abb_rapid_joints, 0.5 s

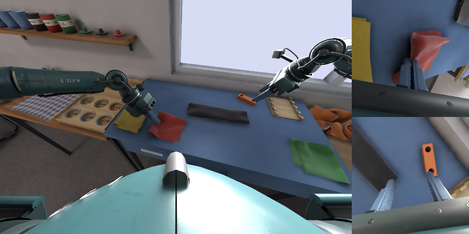R joints 102 72 -100 97 -80 69 -25, 508 -358 899, 31 24 -92, 75 -66 8, 60. L joints 98 44 -111 105 -57 52 30, 414 81 831, -16 -55 -82, -20 -79 57, 3. Torso joints 285. Base. Head 0 49. Camera 107 0 1211, 66 0 -75, 0 -100 0
T_ROB_R: MoveAbsJ [102.3,71.7,-99.8,97.0,-80.4,68.9,-25.5], vmax, fine, tool0;
T_ROB_R: g_MoveTo 60.3;
T_ROB_L: MoveAbsJ [98.1,44.5,-111.3,105.1,-56.7,52.4,29.6], vmax, fine, tool0;
T_ROB_L: g_MoveTo 3.0;
Set_torso [285.5];
Set_base [0.0,0.0,0.0];
Set_head [0.1,48.8];

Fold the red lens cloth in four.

T_ROB_R: MoveAbsJ [102.3,71.7,-99.8,96.9,-80.4,68.9,-25.4], vmax, fine, tool0;
T_ROB_L: MoveAbsJ [95.2,48.0,-110.2,102.6,-54.4,54.5,23.1], vmax, fine, tool0;
T_ROB_L: g_MoveTo 5.4;
Set_base [-0.1,-0.1,0.0];
